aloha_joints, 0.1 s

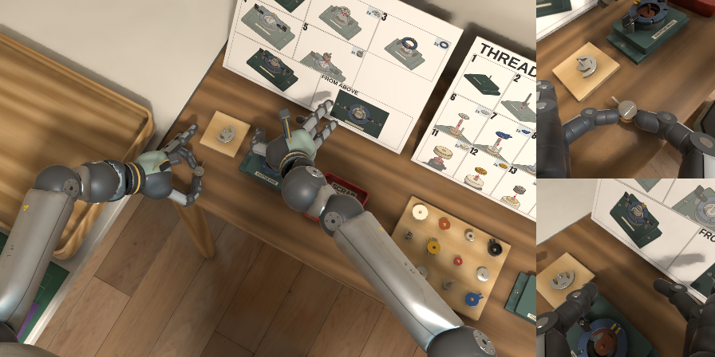R joints 49 -16 -70 57 -11 -47 139, 634 313 76, 62 45 -64, 64 -76 9, 63, tips 0 -42 145, 23 101 131, 0 39 147, -23 101 131. L joints -17 58 13 93 -54 8 112, 499 437 25, 56 -50 -66, -76 -63 -17, 15, tips 0 19 129, 23 -85 142, 0 -14 131, -23 -85 142. Torso joints 745. Camera 158 120 1271, 29 14 -95, 40 -91 -1
[-0.302, 1.006, 0.222, 1.624, -0.941, 0.140, 1.948, 0.12, 0.000, 0.019, 0.129, 0.023, -0.085, 0.142, 0.000, -0.014, 0.131, -0.023, -0.085, 0.142, 0.857, -0.274, -1.213, 0.992, -0.198, -0.825, 2.424, 0.50, 0.000, -0.042, 0.145, 0.023, 0.101, 0.131, 0.000, 0.039, 0.147, -0.023, 0.101, 0.131, 0.745]

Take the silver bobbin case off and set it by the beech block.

[-0.296, 1.003, 0.213, 1.613, -0.938, 0.142, 1.939, 0.00, 0.000, 0.015, 0.127, 0.023, -0.089, 0.140, 0.000, -0.008, 0.128, -0.023, -0.089, 0.140, 0.857, -0.275, -1.213, 0.991, -0.198, -0.825, 2.424, 0.50, 0.000, -0.041, 0.145, 0.023, 0.103, 0.129, 0.000, 0.040, 0.147, -0.023, 0.103, 0.129, 0.745]
